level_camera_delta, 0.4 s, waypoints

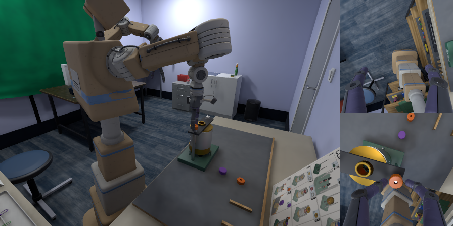R 114 355 706, 0 100 0, -32 0 -95, 39, tips 0 -28 146, 0 28 147. L -86 237 1196, 0 100 0, 59 0 -81, 126, tips 0 75 146, 0 -74 147. Base. Camera 590, 0 38 92, 100 0 0

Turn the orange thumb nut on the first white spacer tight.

R500500500500398500499t500501500i500501500 L500500500500500500500
